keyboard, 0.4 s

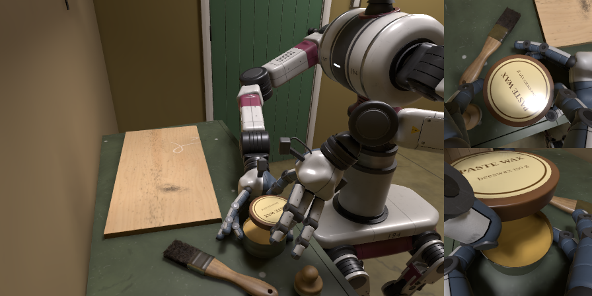R 76 462 485, 0 42 -91, -100 -8 -3, 83, tips 0 -55 145, 23 78 145, 0 46 146, -23 88 140. L 94 384 464, -62 79 4, 7 1 100, 90, tips 0 56 145, 23 -103 128, 0 -52 147, -23 -103 128. Camera 483, -1 47 88, 100 2 0

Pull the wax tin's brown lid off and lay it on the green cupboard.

R> a18 r21 w21 e1 x15 L> x15
